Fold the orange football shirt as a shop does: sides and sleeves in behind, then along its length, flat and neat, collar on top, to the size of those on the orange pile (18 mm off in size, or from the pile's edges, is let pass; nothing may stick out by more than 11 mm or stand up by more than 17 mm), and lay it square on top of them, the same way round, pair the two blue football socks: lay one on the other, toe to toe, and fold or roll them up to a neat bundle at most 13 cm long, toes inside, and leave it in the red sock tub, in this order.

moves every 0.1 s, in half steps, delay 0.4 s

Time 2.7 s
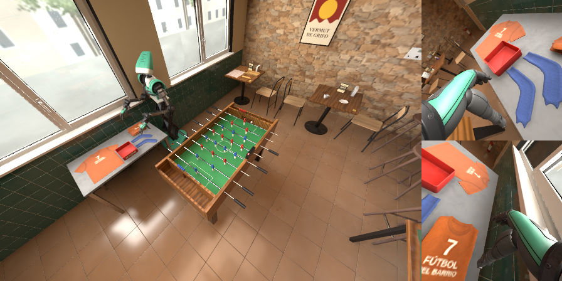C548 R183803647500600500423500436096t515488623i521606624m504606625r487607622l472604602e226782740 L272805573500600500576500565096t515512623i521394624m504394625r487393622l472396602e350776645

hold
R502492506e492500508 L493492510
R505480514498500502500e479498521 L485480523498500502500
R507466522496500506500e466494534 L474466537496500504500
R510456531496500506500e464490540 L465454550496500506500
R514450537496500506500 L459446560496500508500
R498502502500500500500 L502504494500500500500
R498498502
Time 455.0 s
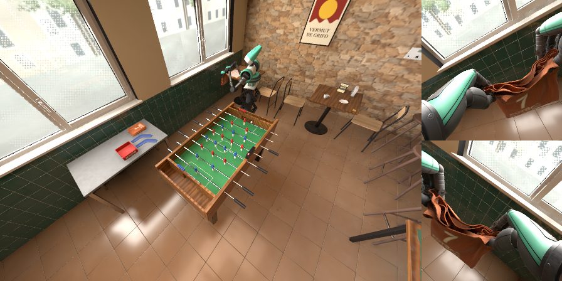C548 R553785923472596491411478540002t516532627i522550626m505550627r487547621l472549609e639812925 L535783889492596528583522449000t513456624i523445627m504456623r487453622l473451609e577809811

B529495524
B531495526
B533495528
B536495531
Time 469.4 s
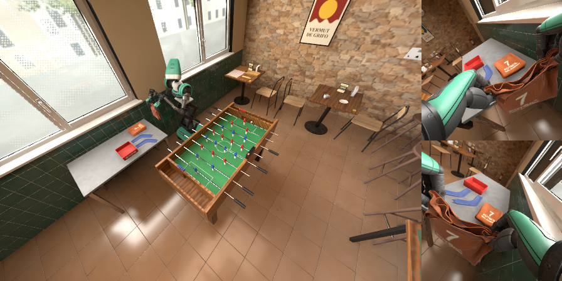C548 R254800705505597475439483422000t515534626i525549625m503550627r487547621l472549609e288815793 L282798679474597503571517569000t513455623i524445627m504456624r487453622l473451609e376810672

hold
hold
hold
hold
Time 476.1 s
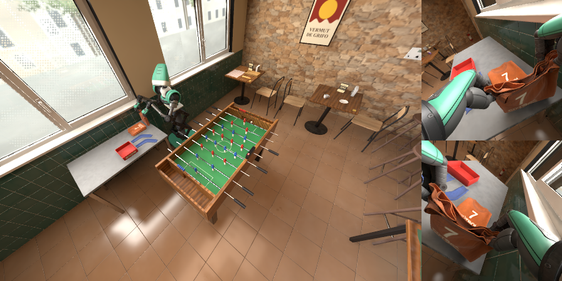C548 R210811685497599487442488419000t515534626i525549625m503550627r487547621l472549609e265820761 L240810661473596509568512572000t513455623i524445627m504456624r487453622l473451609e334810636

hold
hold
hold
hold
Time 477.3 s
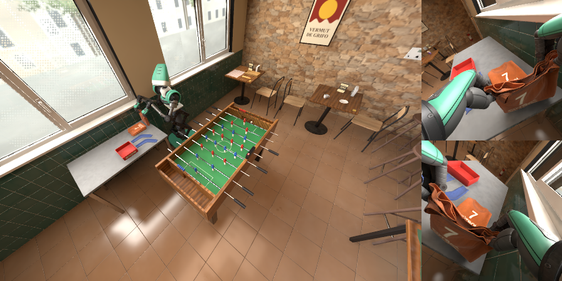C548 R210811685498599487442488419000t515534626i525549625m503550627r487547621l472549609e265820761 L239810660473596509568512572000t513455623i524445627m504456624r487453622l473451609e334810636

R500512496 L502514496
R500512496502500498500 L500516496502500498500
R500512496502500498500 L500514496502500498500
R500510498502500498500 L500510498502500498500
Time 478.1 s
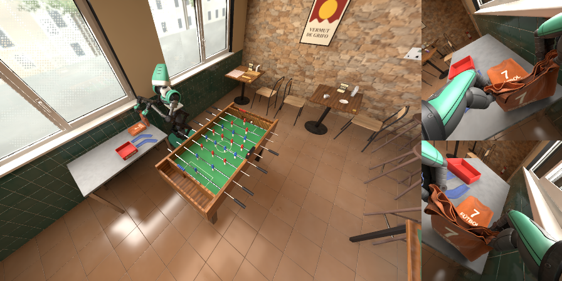C548 R210815684500599489442491419000t515534626i525549625m503550627r487547621l472549609e266820761 L239814659475596511568510572000t513455623i524445627m504456624r487453622l473451609e336811636

B509501500
R498500498 B518503500
B527504500
B534505500
B537505500
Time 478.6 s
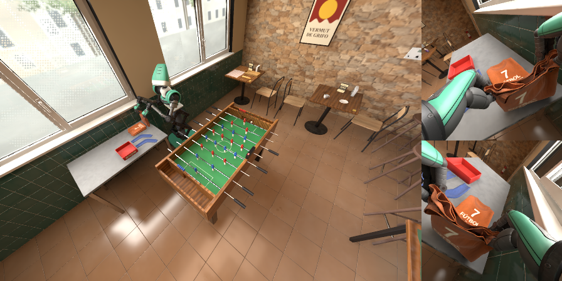C548 R210815684500599489442491419000t515534626i525549625m503550627r487547621l472549609e265820760 L239814659475596511568510572000t513455623i524445627m504456624r487453622l473451609e335811635

B536505500
B533504500
B528504500
L504498502 B520503500
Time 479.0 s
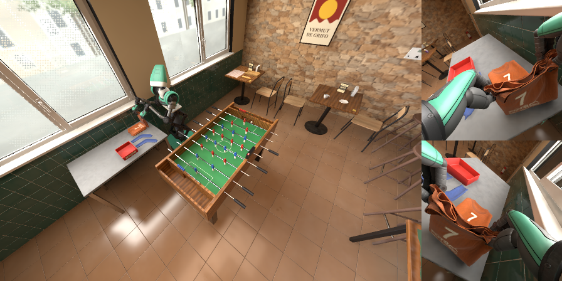C548 R202815674500599489442491419000t515534626i525549625m503550627r487547621l472549609e256820749 L231814649475596511568510572000t513455623i524445627m504456624r487453622l473451609e327811624

B510502500
hold
hold
hold
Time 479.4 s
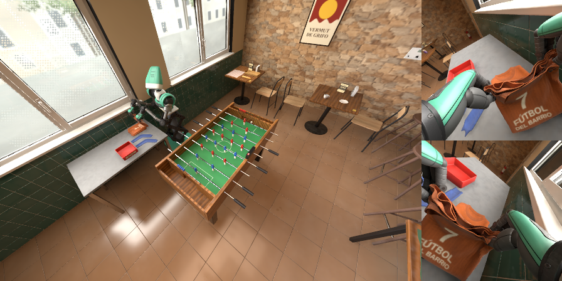C548 R193815663500599489442491419000t515534626i525549625m503550627r487547621l472549609e248820740 L222815639475596511568509572000t513455623i524445627m504456624r487453622l473451609e319811615

hold
hold
hold
hold
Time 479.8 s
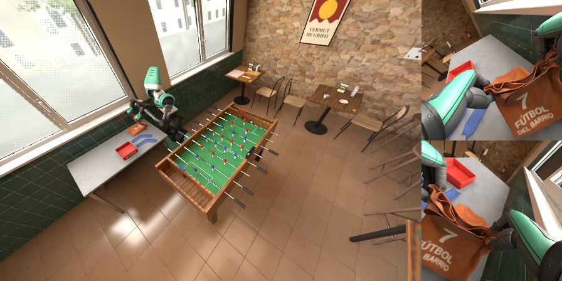C548 R192815663500599489442491419000t515534626i525549625m503550627r487547621l472549609e248820739 L222814638475596511568510572000t513455623i524445627m504456624r487453622l473451609e319811614

hold
hold
hold
hold
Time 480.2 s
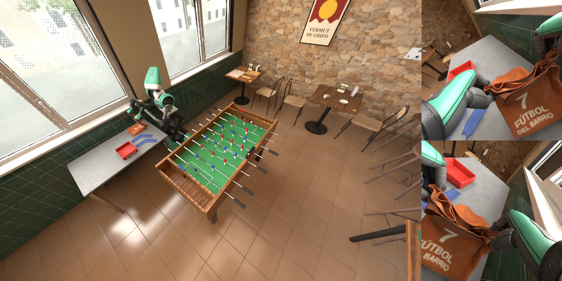C548 R192815662500599489442491419000t515534626i525549625m503550627r487547621l472549609e248820739 L221815638475596511568509572000t513455623i524445627m504456624r487453622l473451609e319811614

hold
hold
hold
Re511506483
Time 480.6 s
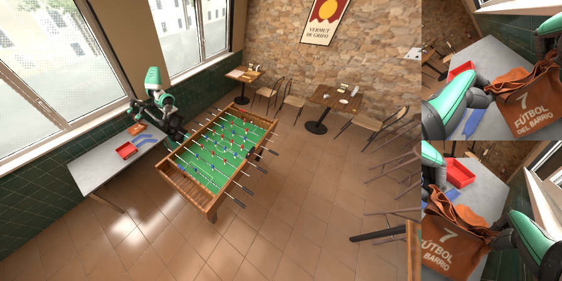C548 R192815662500599489442491419000t515534626i525549625m503550627r487547621l472549609e248820739 L222815638475596511568509572000t513455623i524445627m504456624r487453622l473451609e319811614

Re524512463
Re526512459
hold
hold
hold
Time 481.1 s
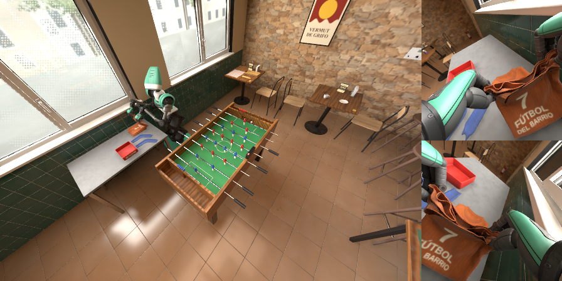C548 R192815662500599489442491419000t515534626i525549625m503550627r487547621l472549609e250821736 L222815638475596511568509572000t513455623i524445627m504456624r487453622l473451609e319811614

R496504496502500498500 L496502496502500498500
R493508490506500496500e478494501 L493506490504500496500
R489510485508500494500e466490504 L489510485506500494500
R485512483508500492500e464488500 L485514483508500492500
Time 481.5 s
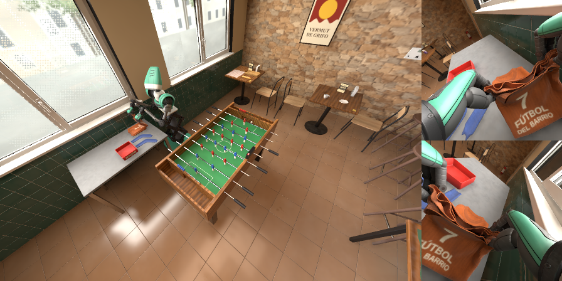C548 R192815662500599489442491419000t515534626i525549625m503550627r487547621l472549609e252822733 L222815638475596511568509572000t513455623i524445627m504456624r487453622l473451609e319811614

R481516481508500492500 L483518481510500493500e493488488
R481520477510500493500 L481520477510500493500e491482476
R481522475512500491500 L483522475512500491500e489484481
R479522475513500489500 L481522473513500489500
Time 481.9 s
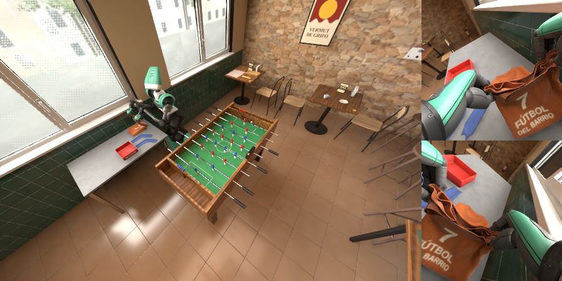C548 R190817660503600493442496419000t515534626i525549625m503550627r487547621l472549609e246820733 L220816636479597514569504573000t513455623i524445627m504456624r487453622l473451609e317811614

R479522475513500489500 L479524475513500489500
R481526477513500489500 L479526475513500489500
R481526477512500491500t503529489i495487494m502491495 L481526477515500489500
R481526477512500491500t503533486i494485493m502490494 L483526477515498489500
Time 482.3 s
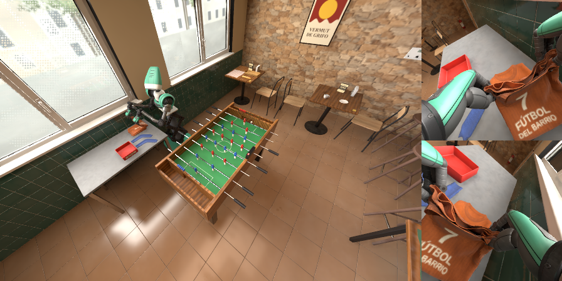C548 R187821656510600502442507419000t515534626i525549625m503550627r487547621l472549609e240817727 L216821631485596523569493572000t513455623i524445627m504456624r487453622l473451609e315808611

R481526479512500491500t502527490i494489495m502492495 L483526477512498491500
R483526481512500491500t502529489i493488495m502491495 L483524479510500491500
R485522483510500491500i495486494 L487522481510500491500
R487520485508500492500t503527490i496486494 L489520485510500493500
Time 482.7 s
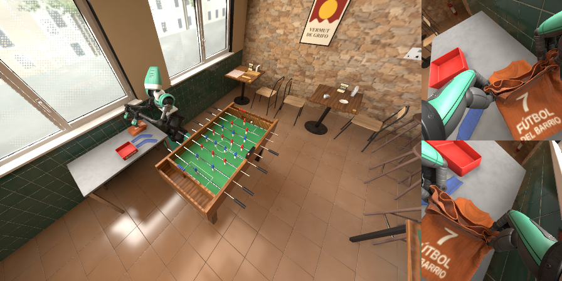C548 R183827651518598511443520420000t515534626i527548625m503550627r487547621l472549609e234814720 L212827626494594533568480571000t513455623i524445627m504456624r487453622l473451609e312806612

R491516488508500494500t503526490 L491518488508500494500
R494512492506500494500i495488495 L493514490506500494500
R496506496t503527490
hold
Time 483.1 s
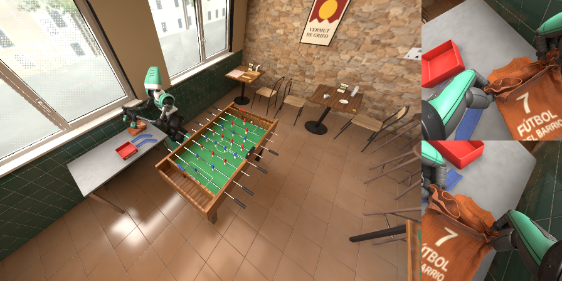C548 R179832647525595520445531423000t515535626i525549625m504550627r487547621l472549609e230810715 L209832623500591541566469569000t513455623i524445627m504456624r487453622l473451609e308804612

R500500500
hold
L500500500
hold
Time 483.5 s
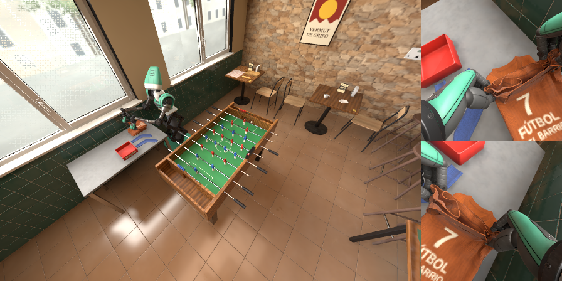C548 R178835646529593523446536424000t514534626i525549625m504550627r487547621l472549609e229809713 L208834621503589545565464567000t513455623i524445627m504456624r487453622l473451609e307803612

hold
hold
hold
hold
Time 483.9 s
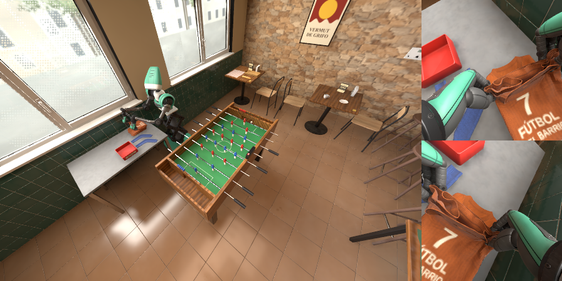C548 R178835646528593523446536424000t515534626i525548625m504550627r487547621l472549609e229809713 L208834621503590544565464568000t513455623i524445627m504456624r487453622l473451609e307803612

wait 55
R498504498502500498500 L498504498502500498500
R496508494504500496500 L496510494504500496500
R494514492508500494500 L495514490506500494500
R491516490508500492500 L493516488508498492500
R491518488508500492500 L491518486510498493500
R491520488510500493500 L489520485510500491500
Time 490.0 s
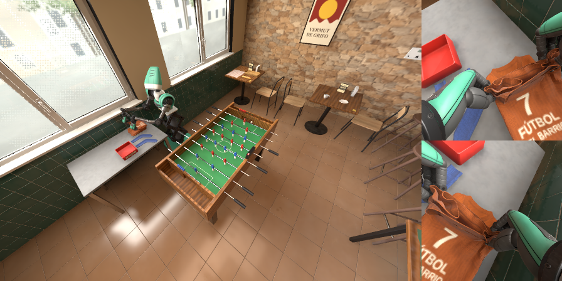C548 R178836645529593524446537424000t515534626i525548625m504550627r487547621l472549609e228808712 L208835621504589545564463567000t513455623i524445627m504456624r487453622l473451609e306803613

R491522486512500491500 L489522485510500491500
R489520485510500491500e477468473 L489522485510500491500
R489520485510500491500e477464475 L491520486510500491500
R489518489510502491500t503531488i495486494m501490495e477462473 L491520486510500491500e474470497
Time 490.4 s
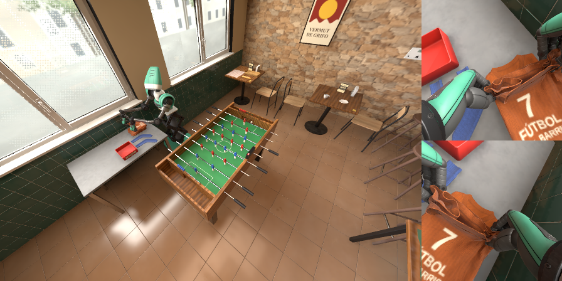C548 R177839643534589530448545427000t515534626i525548625m504550627r487547621l472549609e225804707 L206839619508585551562455565000t513455623i524445627m504456624r487453622l473451609e302800613

R491516488510500493500t503530488i495487494 L491518488510500493500e472466495
R493514490510500493500t504531488i496485494 L493514488508500492500e474466499
R494512492508500494500t504527490i502486494m500491495 L492510492508498494500e476468503
R494508494504500496500 L494508492506498494500e480474503
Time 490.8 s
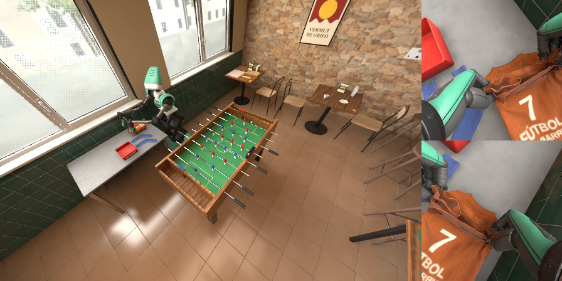C548 R174844640541583538452555432000t514534626i525548625m504550627r487547621l472549609e221796700 L204843616515580558558445560000t513455623i524445627m504456624r487453622l473451609e296795614

R496504496502500498500m500491495 Le488484501
hold
hold
hold
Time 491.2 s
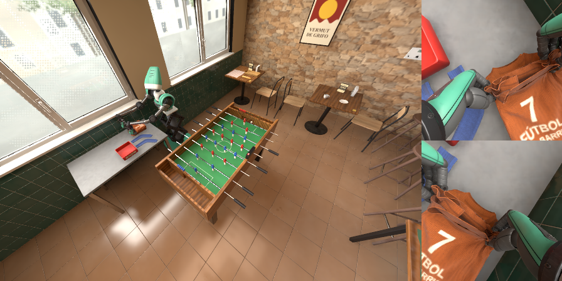C548 R173846639545578543455562436001t513534626i519550625m504550627r487547621l472549609e219788694 L203846614519575564555438556000t513455623i524445627m504456624r487453622l473451609e291788614

R500500500 L500502500
hold
hold
hold
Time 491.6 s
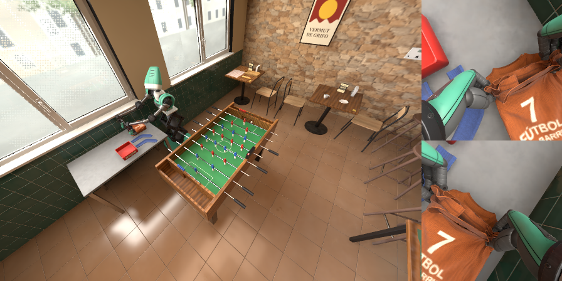C548 R173847638546577544455563436001t513533626i518550625m503549626r487547621l472549609e218787693 L202846614519574564554437556000t513455623i524445627m504456624r487453622l473451609e291787614

hold
Lt508463478i495527488
Rt504523492i502491496m502496497r500504501l499503501 Lt507470483i495524489m501504497r500496500l498497501
Rt503505497i502510502m501511500r500511501l497514502 Lt504493496i498505497m499488502r499483501l495486503
Rt502486499i502523501m500527501r498530502l499526501 Lt502521501i499484499m500471502r498473501l497474502
Rt501479499i500525500m500526499r499532501l501527499 Lt503527501i499479499m500471502r500475500l501473500
Rt500477499i500519498m501522498r501521499 Lt502534501i499480499m500480501r501485499
Rt500488499i500511498m501518498r501511498l501510498 Lt501520500i499478498m501485501r501491499
Rt500497500m501514499r501507498l501504499 Lt500507500i498480497m501483500r501495499l501496499
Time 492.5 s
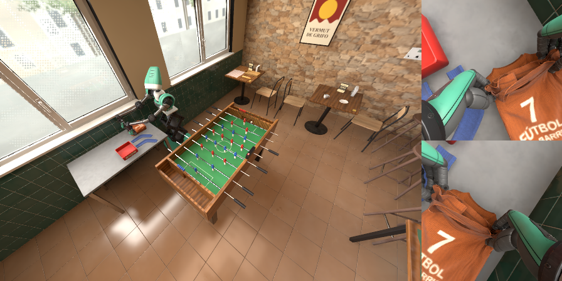C548 R173847638546577544455563436009t515534624i521559627m504559626r487559623l470562611e219788693 L202846614519574564554437556000t513457623i523442627m503446625r486439623l469438611e291787614

Ri500502500m500512499 Li497481498m501483500l501498499
Rm500511501 Li497484499m501484500
Rr500499500 Li498487500m501486501
R498504498498500500500m500506502r500498501 L496506496498500502500i499489501
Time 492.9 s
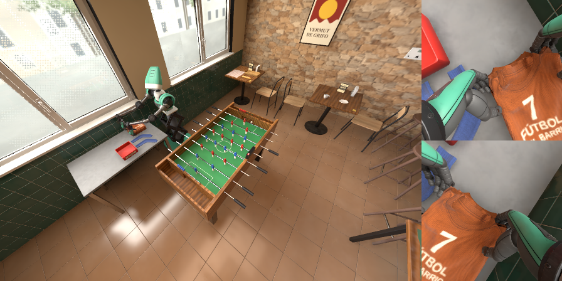C548 R173846639545578543455562436049t515513624i521579625m504577623r487580621l472581609e219788693 L203846614519574564554438556047t516488624i522425623m504428624r487422622l472420610e291787614

R494498494496500504500m500504502 L494502494494500504500i499490502m501490502
R493494490492498506500m500503502 L492500492492502506500i500492502e509504488
R493492490492498506500m500501501r500499500 L492498492492502508500i500493502m500494502e511502483
R492492492492500506500m500497501 L493496490492500508500i500495501m500497502
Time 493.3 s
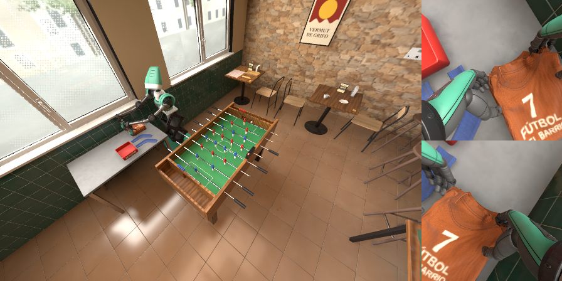C548 R173846638545578543454561436052t515514625i521579625m504584624r488581621l473582609e219788694 L202845614518575563555439557053t515486624i519417623m504419623r488421621l473419609e291788614

R490492492490500507500m500494500 L492496492492500508500i501496501m500499502
R492494492490500507500m500494500 L492498494492500508500i501498501m500502501
R492496492492500508500 L492496494492500508500i501500501m499503500
R492496492492500508500 L492496494492500508500i501502500m499504500
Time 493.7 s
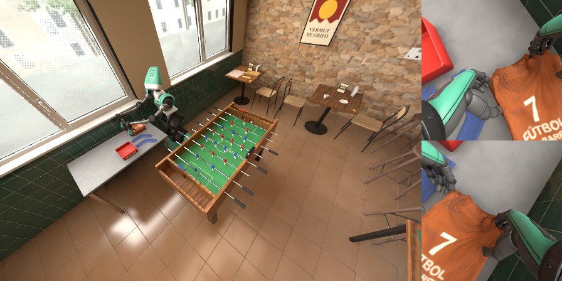C548 R171845636541583538452555432053t515514625i521579625m504585626r488580622l473582609e219791696 L200844611515580558558446560057t515486624i519414625m505413626r488421621l473419609e293788611

R494496494490500507500 L494498494492500508500i501505500m500505499
R494498494490500507500 L494498494492500508500i500506499m500505499
R494498494492500510500 L494498494492500508500
R494498494492500510500 L494496494490500509500i500503499
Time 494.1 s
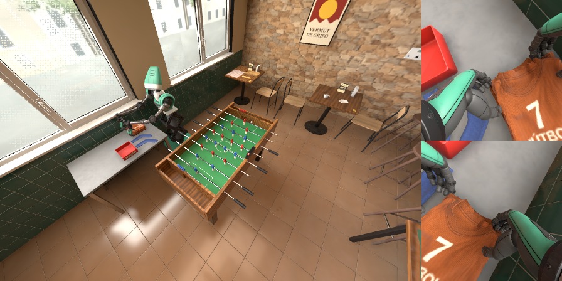C548 R169844634537587533450548428050t515514625i521579625m504580626r488580622l473582609e220793697 L199844610511584553561452563057t515486624i520413626m504415626r488421621l473419609e295789610

R494498494492500508500 L494498494490500509500i500501500
R494498494490500507500 L494498494492500508500
R496498494490500507500 L494500494492500508500
R494498494490500507500 L494498494492500508500
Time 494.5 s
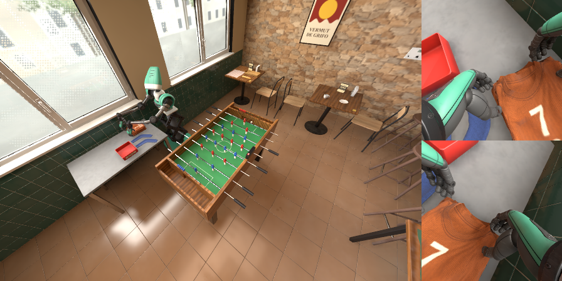C548 R168844632530592526447539425050t515514625i521579625m504580626r488580622l473582609e221797700 L197844608505588547564461567051t515486624i521420625m504420625r488421621l473419609e297791609

R494500494492500508500 L496498494490500507500
R494500494492500508500 L496498494490500507500
R496498494492500508500 L496500494492500508500
R498498496492500506500 L496500496494500506500
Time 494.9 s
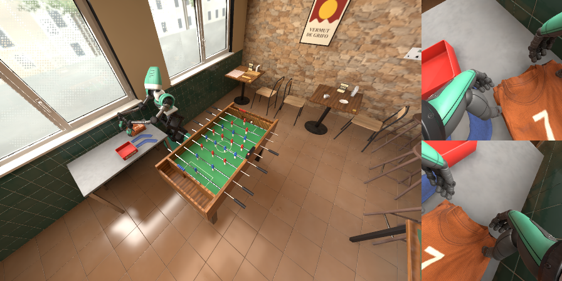C548 R166844631525595519445530422050t515514625i521579625m504580626r488580622l473582609e222799703 L196844606500591541566469569050t515486624i521420625m504421625r488421621l473419609e299793608

hold
hold
R500500500
hold
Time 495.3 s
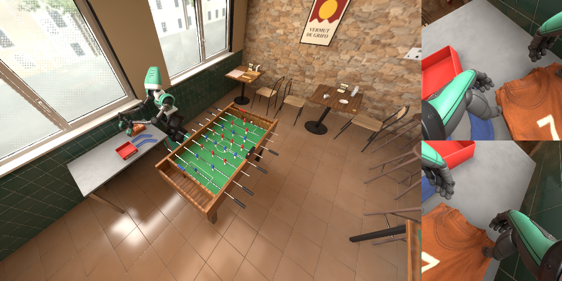C548 R165843629520597513443523421050t515514625i521579625m504580626r488580622l473582609e224801704 L195843604495594535567477571050t515486624i521420625m504421625r488421621l473418609e300794607

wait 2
R502486502498500504500 L504486500496502502500
R504472502496500506500 L510472499492502504500
R508462504492500508500 L516460497488502505500
R510454505490500509500 L522454495486504507500
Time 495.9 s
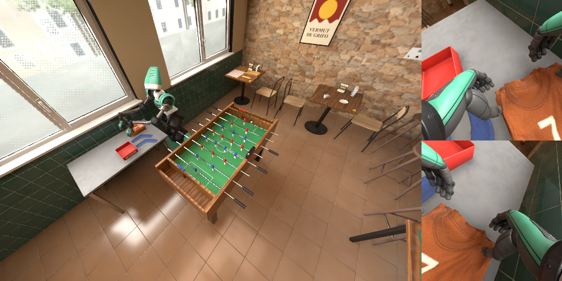C548 R165844629520597513443522421050t515514625i521579625m504580626r488580622l473582609e224801705 L195844604495594534567478571050t515486624i521420625m504421625r488421621l473419609e300794607

R512452505489500511500 L526452491486506507500e534498468
R512452505490500509500 L533452490488506505500
R514456503492500508500 L539452488490506503500
R514456503492500506500 L545454486490506501500
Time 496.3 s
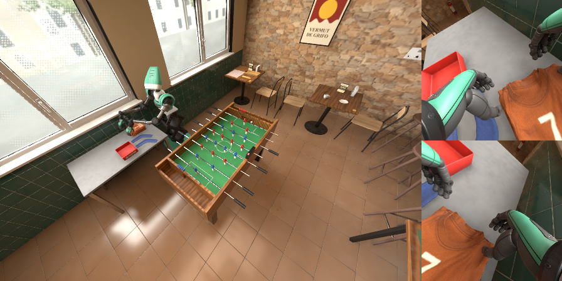C548 R166836629514599507442514419050t515514625i521579625m504580626r488580622l473582609e225804708 L197836603492596526569487571050t515486624i521420625m504421625r488421621l473419609e305795604

R516458501492500506500 L549456484490508501500
R518460501492500506500 L553458485492508502500
R518466501494502506500 L559462485492508502500
R516470501494502504500 L559468483492508500500
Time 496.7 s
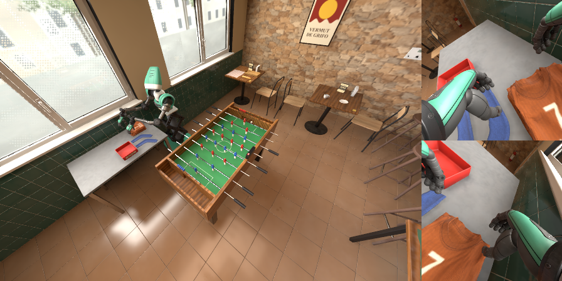C548 R169826630508600500442504419050t515514625i521579625m504580626r488580622l473582609e227807712 L205826600489598518572495569050t515486624i521420625m504421625r488421621l473419609e313794597

R516476499494500504500 L557474485494506500500
R516482499494500504500 L553478485496506500500
R514488501496500504500 L547486488496504500500
R510490501 L537490490496504500500
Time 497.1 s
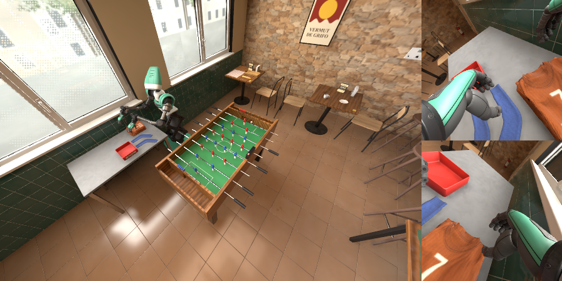C548 R172819630504600494441498419050t515514625i521579625m504580626r488580622l473582609e228808713 L218818597489599512576501565050t515486624i521420625m504421625r488421621l473419609e324794591

R506496500498500500500 L520494495
L506498498
R500500500
R498498500
